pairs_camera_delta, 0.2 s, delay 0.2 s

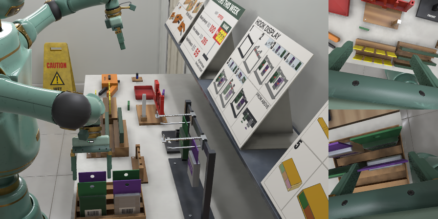R -224 204 1234, 2 100 2, -99 3 -15, 93. L -183 -290 1728, 21 87 45, 14 43 -89, 110. Base. Camera 856, 4 -90 -43

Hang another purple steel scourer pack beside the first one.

R: position x=+0 y=+0 z=+0 grip=-9 | L: position x=+0 y=+0 z=+0
